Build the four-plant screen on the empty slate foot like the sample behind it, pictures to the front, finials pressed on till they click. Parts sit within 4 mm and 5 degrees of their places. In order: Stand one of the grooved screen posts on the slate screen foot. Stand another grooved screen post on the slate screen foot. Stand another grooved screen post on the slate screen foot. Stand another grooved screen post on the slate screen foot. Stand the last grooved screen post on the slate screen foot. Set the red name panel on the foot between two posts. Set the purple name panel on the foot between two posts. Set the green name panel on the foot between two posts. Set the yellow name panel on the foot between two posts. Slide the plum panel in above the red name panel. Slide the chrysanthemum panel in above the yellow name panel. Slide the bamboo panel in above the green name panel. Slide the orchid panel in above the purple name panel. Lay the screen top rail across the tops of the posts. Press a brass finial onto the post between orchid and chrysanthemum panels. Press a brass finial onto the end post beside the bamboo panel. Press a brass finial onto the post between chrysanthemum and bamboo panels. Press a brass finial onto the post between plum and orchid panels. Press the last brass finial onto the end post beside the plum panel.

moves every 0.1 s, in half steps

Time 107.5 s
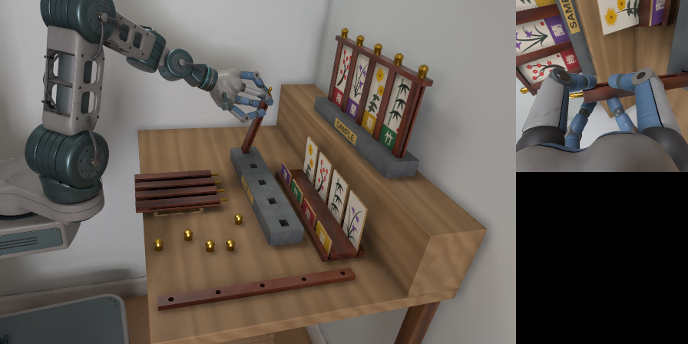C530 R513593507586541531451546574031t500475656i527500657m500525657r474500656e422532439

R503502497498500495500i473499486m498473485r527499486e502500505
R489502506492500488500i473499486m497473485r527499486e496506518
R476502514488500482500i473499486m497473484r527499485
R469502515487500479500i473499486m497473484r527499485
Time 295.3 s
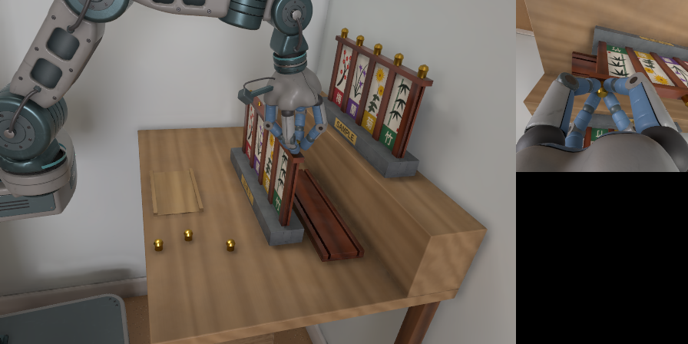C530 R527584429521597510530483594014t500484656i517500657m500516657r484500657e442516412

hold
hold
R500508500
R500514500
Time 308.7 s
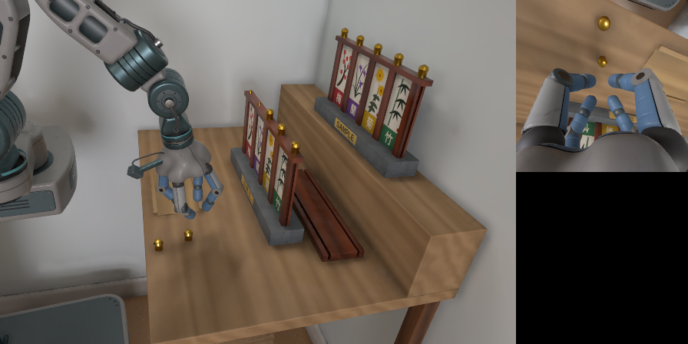C530 R475624423517598512514485598034t500474657i527500657m500527657r473500657e414509404

R485556489500484500500e529518498
R495536498e522514501
R498516499500498500500e513506501
hold
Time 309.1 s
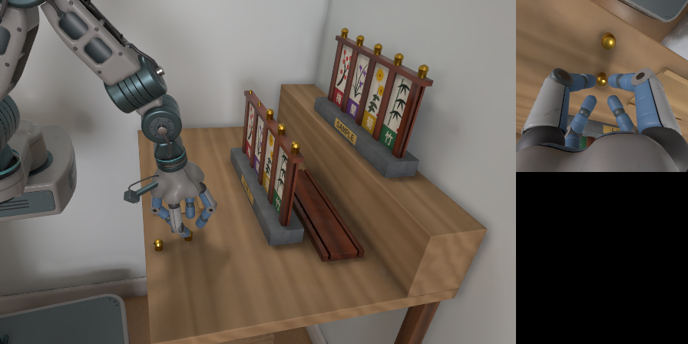C530 R472633422516598514507485599034t500474657i527500657m500527657r473500657e419512404

R500500500
hold
hold
R502508501t500502499i497500499m500498499r502500499
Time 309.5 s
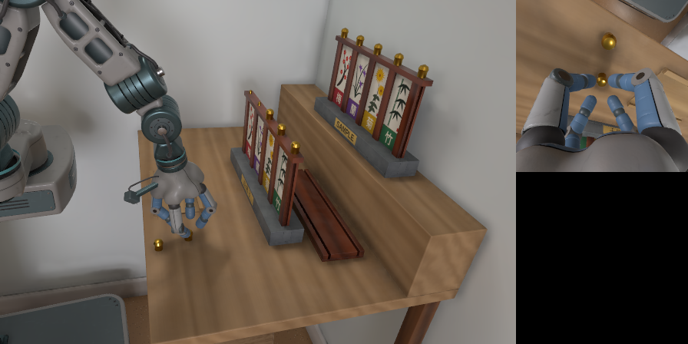C530 R472633422516598514507485599034t500474657i527500657m500527657r473500657e419512404

R502516501t500508497i488500496m500489496r511500496
R503526499t500502499i496500499m500496499r503500499
R501530498t500507497i488500495m500488495r512500495
R500524500t500499501i500500501m500500501r500500501
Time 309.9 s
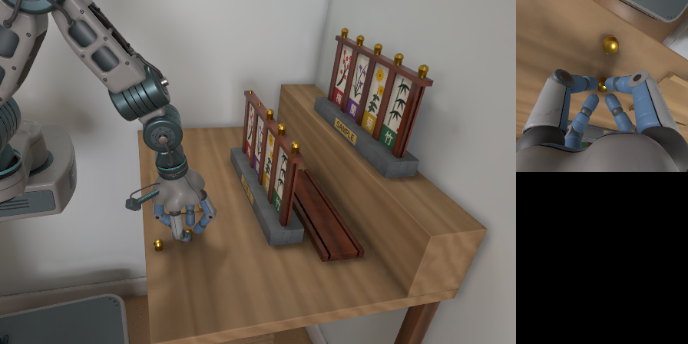C530 R473638422516598514507485599022t500479655i519500655m500519655r480500655e423514404

R499514502t500505498i492500497m500492497r508500497
R500506500t500497502i503500502m500503502r497500502
Rt500496502i507500503m500507503r493500503
Ri509500504m500509504r492500504
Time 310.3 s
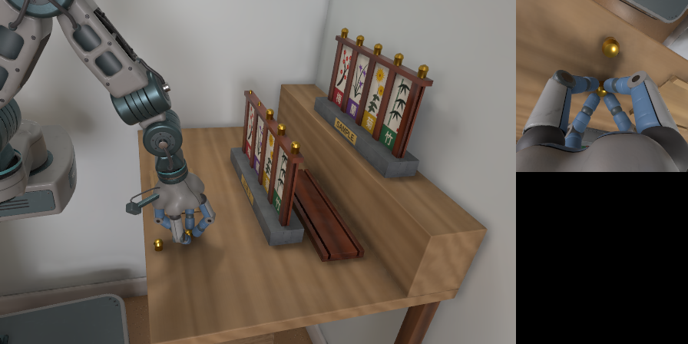C530 R473640422516598514507485599021t500479656i519500655m500519655r481500655e425515404

R500502500i507500503m500506503
Ri502500501m500502501r498500501
Rt500504500i495500500m500495500r505500500
Rm500494500
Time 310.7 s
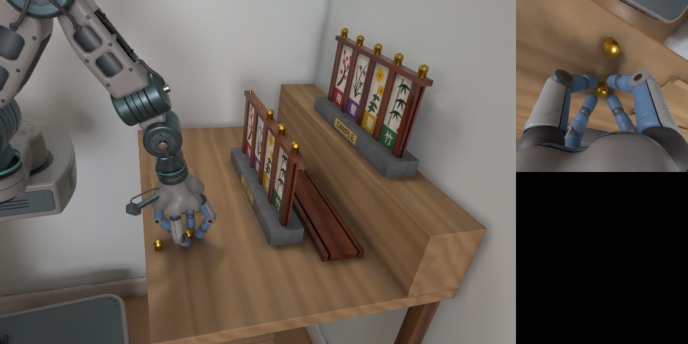C530 R473640422516598514507485599028t500477657i524500658m500524658r476500658e425515405

Rt500504501i494500500m500494500r506500500
Rt500504501i494500500m500494500r506500500
Rt500505500i494500500m500494500r506500500
Rt500506499i499500499m500499499r501500499
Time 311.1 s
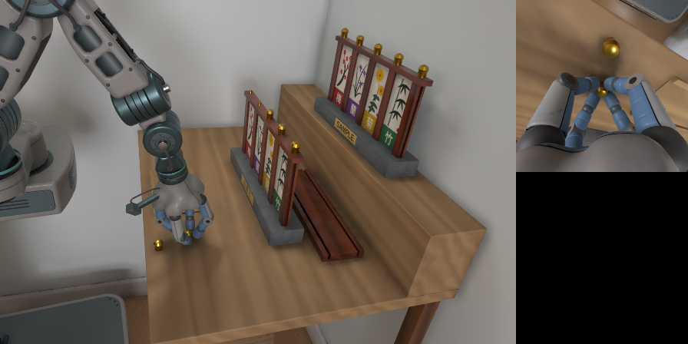C530 R473640422516598514507485599017t500482658i518500659m500518659r482500659e425515404

Rt500509495i487500493m500486493r513500493
Rt500516490i475500484m500474484r526500484
Rt500522486i466500477m500465476r534500477
Rt500521487
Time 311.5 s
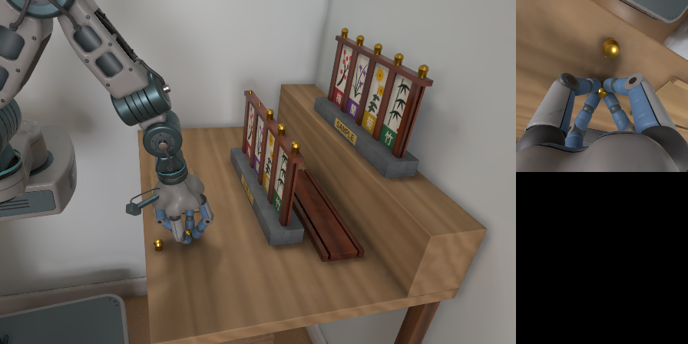C530 R473640422516598514507485599013t500485657i516500657m500517658r484500657e425515405

R501494503t500520488
R502482501
R504464506i468500478
R508444517
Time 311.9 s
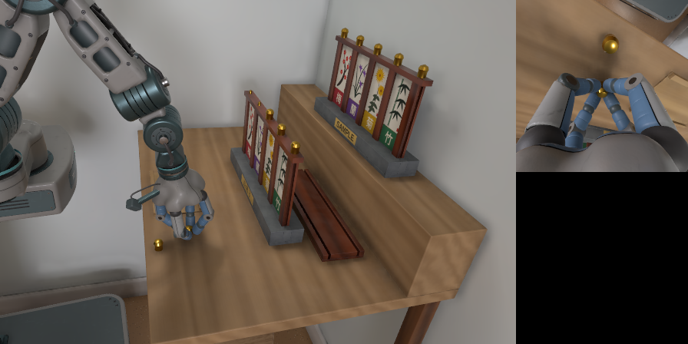C530 R473636422516598514507485599013t500485657i516500657m500517658r484500657e422513404

R517430536
R525424557
R531424573
R534428581
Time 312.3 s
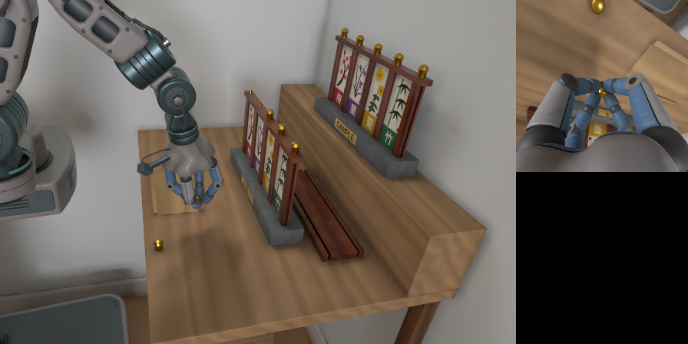C530 R478621433516598513507485599013t500485657i516500657m500517658r484500657e416509407

R535432583
R536434586
R536436588
R536436588
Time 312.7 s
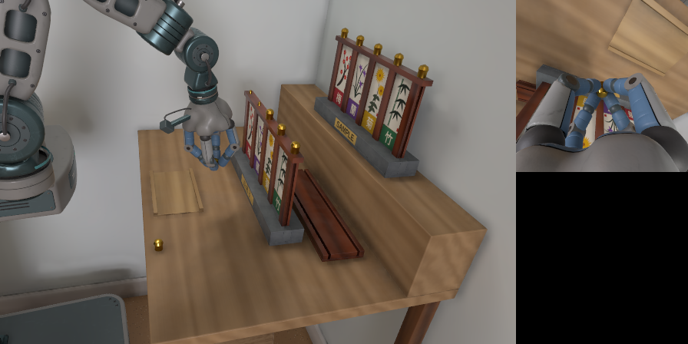C530 R485606451516598513507486599013t500485657i516500657m500517658r484500657e419508413

R537436589
R540436588
R543436587
R545438586
